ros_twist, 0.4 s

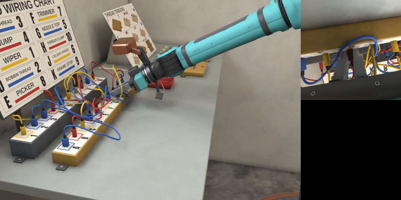R 770 -45 52, 84 23 -49, -26 96 -1, 11. Base. Camera 359 842 455, 28 -87 -41, -95 -31 0

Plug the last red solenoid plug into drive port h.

twist: {linear: {x: -0.002, y: -0.001, z: 0.003}, angular: {x: 0.01, y: 0.01, z: 0.00}}
gripper: {position: 0.028}
cmd_vel: {linear: {x: 0.000, y: 0.000}, angular: {z: 0.000}}
